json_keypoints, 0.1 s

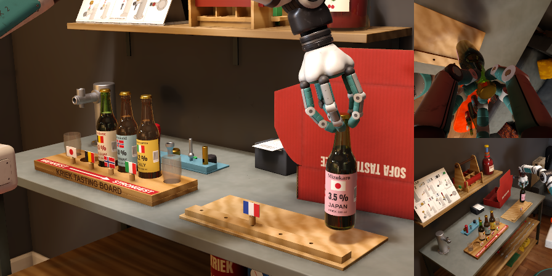R 583 -540 251, 5 -32 -95, -68 -71 20, 23, tips 0 -19 146, 18 -6 147, 12 16 147, -12 16 147, -18 -6 147. Camera -522 -933 510, 82 52 -24, 53 -85 -2
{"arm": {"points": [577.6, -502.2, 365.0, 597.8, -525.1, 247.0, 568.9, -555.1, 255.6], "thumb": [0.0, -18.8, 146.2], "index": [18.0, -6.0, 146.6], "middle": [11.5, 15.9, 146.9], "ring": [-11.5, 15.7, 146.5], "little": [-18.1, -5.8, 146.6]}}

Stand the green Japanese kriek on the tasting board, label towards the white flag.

{"arm": {"points": [582.4, -500.0, 366.6, 593.7, -529.7, 250.1, 573.0, -546.6, 255.6], "thumb": [0.0, -5.8, 139.0], "index": [0.8, 0.7, 136.5], "middle": [0.2, -0.3, 136.6], "ring": [0.2, 0.3, 135.8], "little": [0.8, 3.0, 134.7]}}
